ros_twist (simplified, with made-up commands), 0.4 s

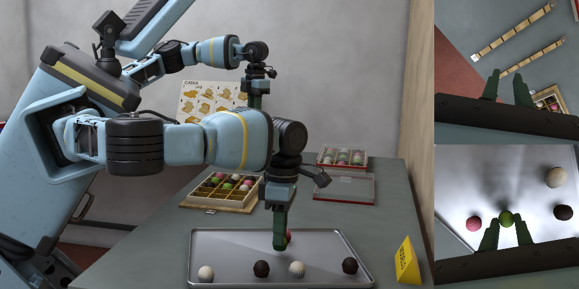R 491 -438 43, 0 0 -100, -41 -91 0, 27. L 590 304 172, 0 0 -100, 35 -94 0, 25. Base. Camera 221 -1430 458, 14 97 -22, 99 -14 1

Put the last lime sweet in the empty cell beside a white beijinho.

right_twist: {linear: {x: -0.008, y: 0.132, z: 0.090}, angular: {x: 0.00, y: 0.00, z: 0.00}}
right_gripper: {position: 0.026}
left_twist: {linear: {x: 0.000, y: 0.000, z: 0.000}, angular: {x: 0.00, y: 0.00, z: 0.00}}
left_gripper: {position: 0.025}
cmd_vel: {linear: {x: 0.000, y: 0.000}, angular: {z: 0.000}}
